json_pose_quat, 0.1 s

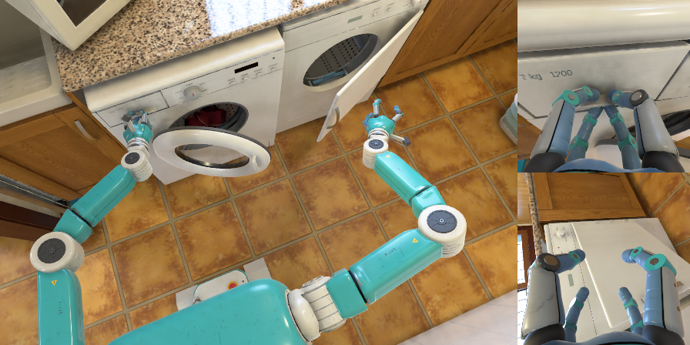R 504 -745 733, 65 -64 -40, 31 71 -64, 66, tips 0 -40 123, 39 0 123, 0 39 123, -39 0 123. L 773 8 760, 93 -15 -35, 13 -74 66, 14, tips 0 16 123, 16 0 123, 0 -12 124, -11 0 125. Camera 174 -169 1701, 28 -11 -95, -37 -93 0
{"right": {"position": [0.504, -0.745, 0.733], "rotation": [0.391, 0.004, 0.837, -0.383], "gripper": 0.066, "thumb": [0.000, -0.040, 0.123], "index": [0.039, 0.000, 0.123], "middle": [0.000, 0.039, 0.123], "ring": [-0.039, 0.000, 0.123]}, "left": {"position": [0.773, 0.008, 0.760], "rotation": [0.259, 0.782, 0.251, 0.509], "gripper": 0.014, "thumb": [0.000, 0.016, 0.123], "index": [0.016, 0.000, 0.123], "middle": [0.000, -0.012, 0.124], "ring": [-0.011, 0.000, 0.125]}}

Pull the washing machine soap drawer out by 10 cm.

{"right": {"thumb": [0.000, -0.039, 0.123], "index": [0.040, 0.000, 0.123], "middle": [0.000, 0.040, 0.123], "ring": [-0.040, 0.000, 0.123]}, "left": {"position": [0.774, 0.009, 0.759], "rotation": [0.258, 0.782, 0.252, 0.508], "gripper": 0.000, "thumb": [0.000, 0.003, 0.116], "index": [-0.001, 0.000, 0.114], "middle": [0.000, 0.006, 0.113], "ring": [0.008, 0.000, 0.112]}}
